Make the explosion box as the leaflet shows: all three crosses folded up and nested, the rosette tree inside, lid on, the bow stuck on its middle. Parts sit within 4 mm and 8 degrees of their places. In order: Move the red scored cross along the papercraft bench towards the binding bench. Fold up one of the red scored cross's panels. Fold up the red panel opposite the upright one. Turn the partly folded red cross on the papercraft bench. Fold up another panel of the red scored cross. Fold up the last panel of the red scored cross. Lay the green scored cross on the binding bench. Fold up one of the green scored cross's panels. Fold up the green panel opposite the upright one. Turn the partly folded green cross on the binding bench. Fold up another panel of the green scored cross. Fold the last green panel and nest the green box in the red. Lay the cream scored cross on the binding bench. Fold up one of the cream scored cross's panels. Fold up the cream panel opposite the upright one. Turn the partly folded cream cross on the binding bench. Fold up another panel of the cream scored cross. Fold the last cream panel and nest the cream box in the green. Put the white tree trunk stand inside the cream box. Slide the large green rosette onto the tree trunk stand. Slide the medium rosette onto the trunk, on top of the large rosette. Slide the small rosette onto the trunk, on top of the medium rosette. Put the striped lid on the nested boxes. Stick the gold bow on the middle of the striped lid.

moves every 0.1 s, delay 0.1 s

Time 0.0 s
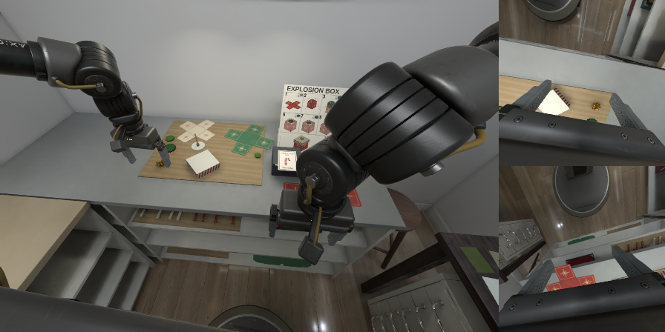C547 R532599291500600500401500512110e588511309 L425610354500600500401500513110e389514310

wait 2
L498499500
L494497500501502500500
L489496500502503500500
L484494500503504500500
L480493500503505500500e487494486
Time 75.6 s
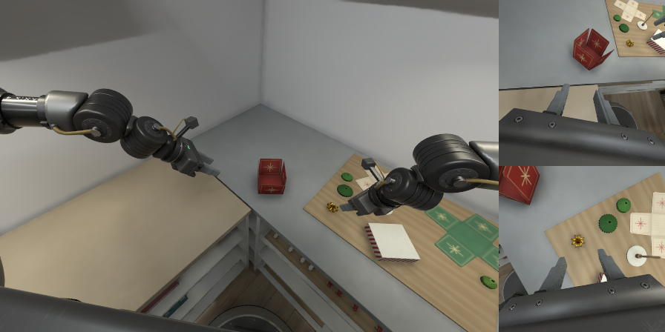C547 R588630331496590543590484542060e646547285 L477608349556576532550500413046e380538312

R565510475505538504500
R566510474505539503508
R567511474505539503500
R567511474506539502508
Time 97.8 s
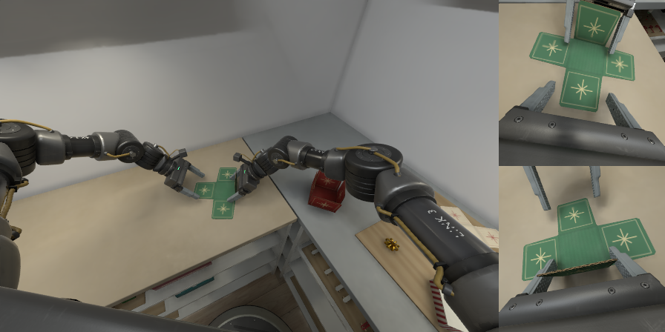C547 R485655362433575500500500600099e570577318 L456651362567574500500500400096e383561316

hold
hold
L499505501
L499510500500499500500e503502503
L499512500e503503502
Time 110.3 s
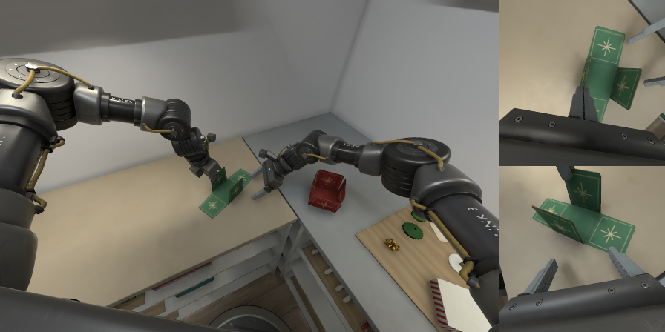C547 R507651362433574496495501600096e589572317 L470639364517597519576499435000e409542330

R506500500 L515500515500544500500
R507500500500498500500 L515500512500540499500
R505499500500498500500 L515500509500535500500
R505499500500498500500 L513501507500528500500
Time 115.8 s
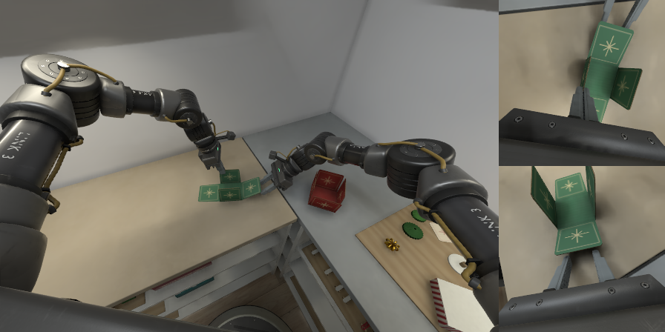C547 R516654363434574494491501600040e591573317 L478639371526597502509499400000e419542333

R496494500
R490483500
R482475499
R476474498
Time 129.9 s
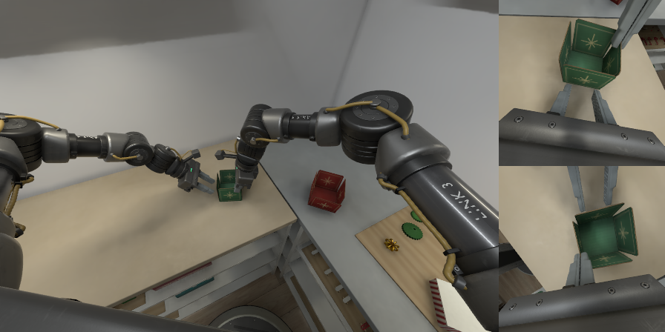C547 R493640350475597498491500600000e559550320 L469648359566575505509500400040e385560318

L483487498500499500500
R501497498503501500500 L488470495500495500500
R501492495508501500500 L502456491500490501503e483474487
R501483493512500501500 L515446487500486501500
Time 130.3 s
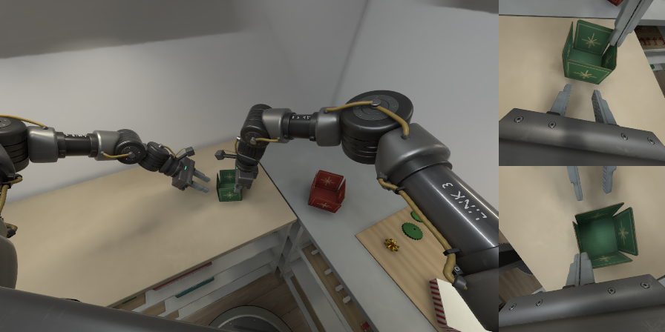C547 R493640350475597499491499600000e560550320 L465643358566575507511499401040e381557314

R501473491513500501500 L521445484500482502504
R502463493511500501500 L523446482499480502500
R501455494508500501500 L522448483499480502500
R503451495507500501500 L518458486499484501500e508471503
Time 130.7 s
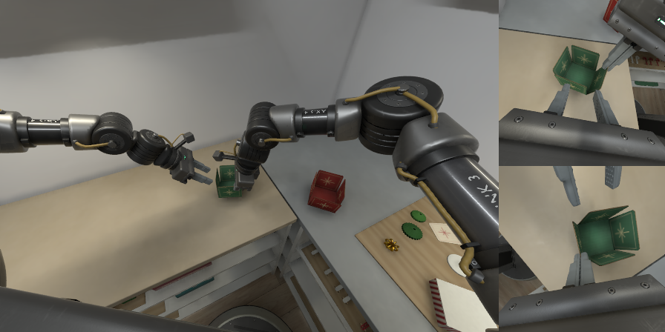C547 R493631347473595514492484598000e566543320 L471623353562576521533500406045e377547311

R508452493506500500500 L514469490500488501500e510473504
R520460489504501500500 L508483494
R532469485502502500500 L503492498500497500500
R541481482501503500500
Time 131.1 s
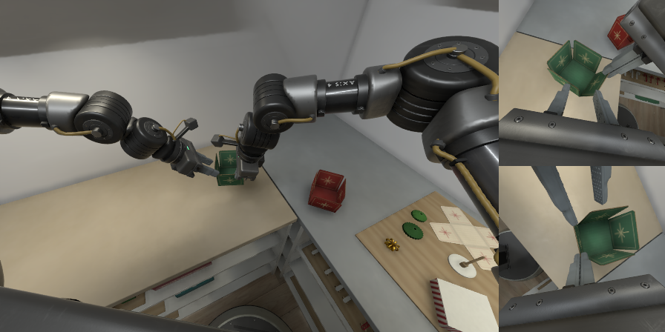C547 R496612344473594522492475597000e573530318 L477609349556577531549500413045e381536312

R545488481500504500500
R546491480500504500500
R546492479499503500500 L501500499
R545492480499503499500
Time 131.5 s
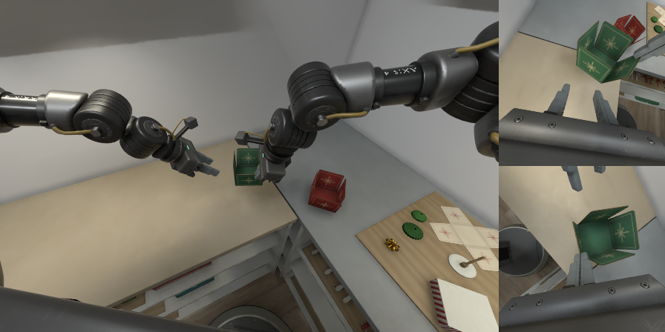C547 R513606338473593524497474597000e590525314 L477609349556577532549500413045e380536312

R542493482499503499500
R532495486e529492486
R522497490500502500500
R511498495
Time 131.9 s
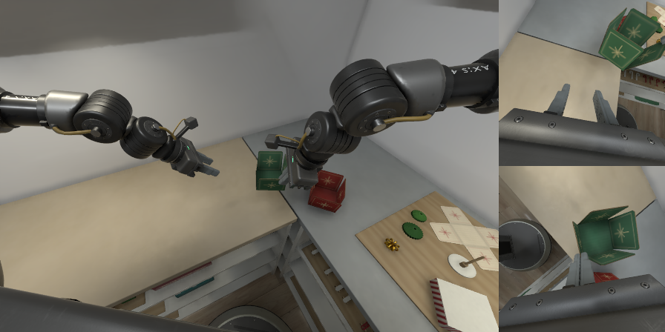C547 R528603331474593525500474597000e604522309 L477609349556577532549500413045e380536312

R504499498
hold
hold
B500500496
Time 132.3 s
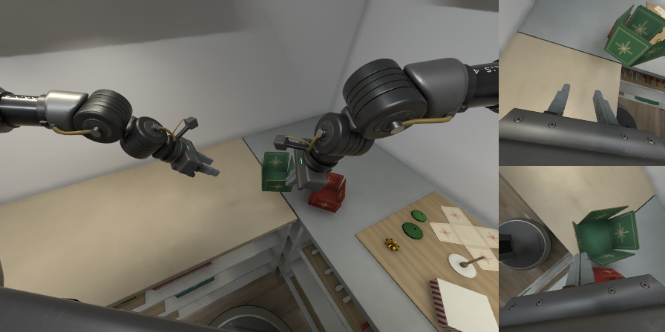C547 R531603330475593525502474597000e607521307 L477609349556577532549500413045e381536312

B500500484
B500500465
R503500499 L502500500 B500500448
L504500500 B500500437
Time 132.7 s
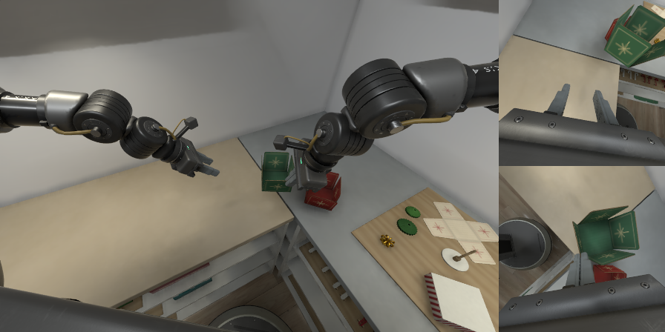C547 R531603330475593525501474597000e608521308 L477609349556576532549500413045e381536312

B500500430
B500500430
B500500435
B500500447
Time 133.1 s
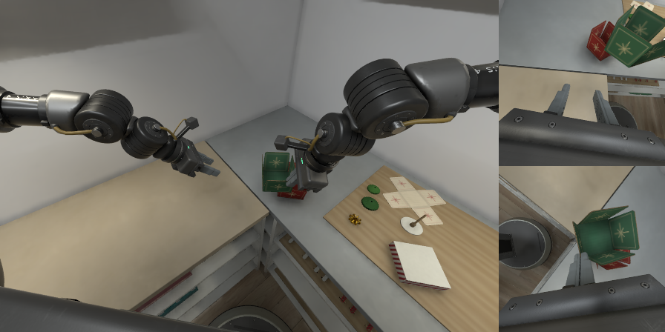C547 R532603330475593525502474597000e607521307 L477609349556577531549500413045e381536312

R499500500 B500500462
B500500480
R498500500 L498500500
R497500500 L497500500
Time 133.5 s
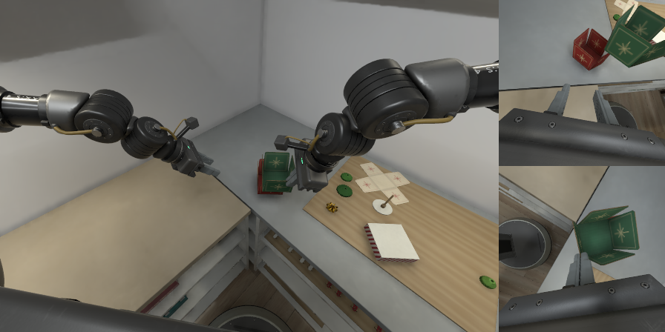C547 R531603330475593525502474597000e607521307 L477609349556577531549500413045e380536312

hold
hold
hold
R501502510
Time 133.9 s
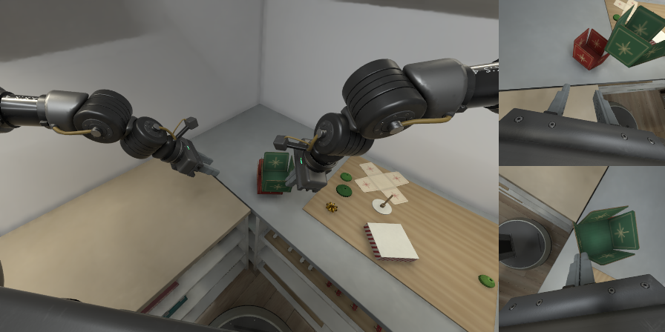C547 R531603330475593525502474597000e607521307 L477609349556577532549500413045e381536312

R500504521
R499506531
R499507536500499500500
R500507537
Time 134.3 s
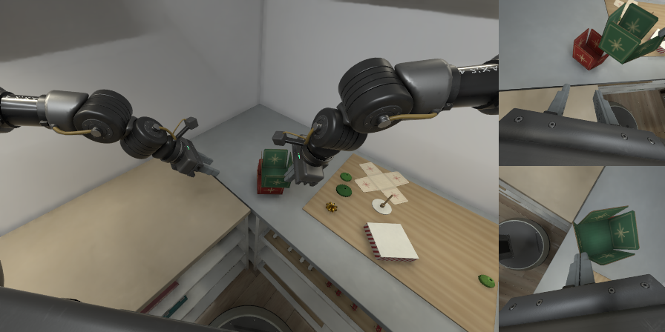C547 R531604336475593525501474597000e607523309 L477609349556577532549500413045e381536312

R500508537
R500510534
R500516529
R500525518
